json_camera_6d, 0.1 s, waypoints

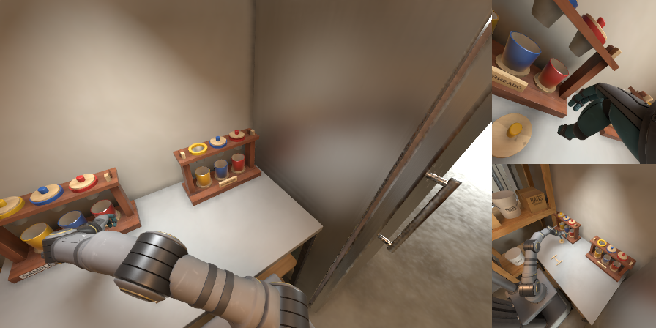R -470 234 655, -6 64 76, -14 -76 63, 37, tips 13 14 105, 20 63 105, 6 64 105. Base. Camera 710, 0 -78 -62
{"arm": {"position": [-0.470, 0.234, 0.655], "rotation": [-0.988, 0.066, -0.138, -0.139, -0.762, 0.633], "gripper": 0.037, "thumb": [0.013, 0.014, 0.105], "index": [0.020, 0.063, 0.105], "middle": [0.006, 0.064, 0.105]}, "base": [0.000, 0.000, 0.000]}

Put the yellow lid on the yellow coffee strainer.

{"arm": {"position": [-0.515, 0.293, 0.664], "rotation": [-0.982, 0.102, -0.158, -0.179, -0.762, 0.622], "gripper": 0.037, "thumb": [0.012, 0.015, 0.105], "index": [0.020, 0.063, 0.105], "middle": [0.006, 0.064, 0.105]}, "base": [0.000, 0.000, 0.000]}
